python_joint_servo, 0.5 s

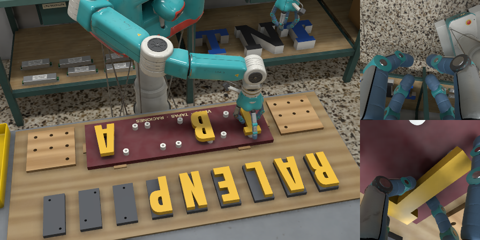R joints 84 15 -75 49 85 -81 -8, 566 -43 51, 2 2 -100, 53 85 3, 22, tips 0 -16 123, 81 0 120, 0 19 123, -75 0 122. L joints 76 75 -62 115 -81 93 -10, 412 301 186, 0 1 -100, 39 -92 -1, 26, tips 0 20 123, 20 0 123, 0 -20 123, -19 0 123. Torso joints 470. Base. Camera 1155 -894 1115, -50 47 -73, 68 73 0
right.servo_j([1.459, 0.262, -1.312, 0.857, 1.490, -1.420, -0.146])
right.gripper.move(0.022)
right.move_thumb(0.000, -0.016, 0.123)
right.move_index(0.081, 0.000, 0.120)
right.move_middle(0.000, 0.019, 0.123)
right.move_ring(-0.075, 0.000, 0.122)
left.servo_j([1.329, 1.301, -1.084, 2.002, -1.422, 1.628, -0.172])
left.gripper.move(0.026)
left.move_thumb(0.000, 0.020, 0.123)
left.move_index(0.020, 0.000, 0.123)
left.move_middle(0.000, -0.020, 0.123)
left.move_ring(-0.019, 0.000, 0.123)
torso.move(0.470)
base.move(0.000, 0.000, 0.000)

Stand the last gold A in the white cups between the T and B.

right.servo_j([1.512, 0.324, -1.288, 0.941, 1.523, -1.482, -0.111])
right.gripper.move(0.030)
right.move_thumb(0.000, -0.021, 0.123)
right.move_index(0.091, 0.000, 0.113)
right.move_middle(0.000, 0.022, 0.123)
right.move_ring(-0.090, 0.000, 0.113)
left.servo_j([1.330, 1.300, -1.088, 1.997, -1.420, 1.627, -0.063])
left.move_thumb(0.000, 0.020, 0.124)
